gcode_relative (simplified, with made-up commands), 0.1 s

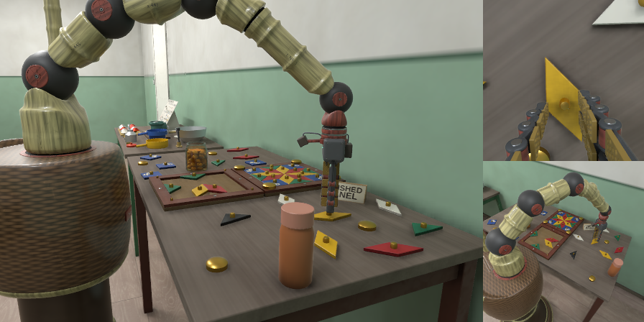R 761 -67 47, 0 0 -100, 25 97 0, 37. Base. Camera 465 -935 371, 6 97 -23, 100 -6 0

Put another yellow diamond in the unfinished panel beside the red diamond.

G4 P0
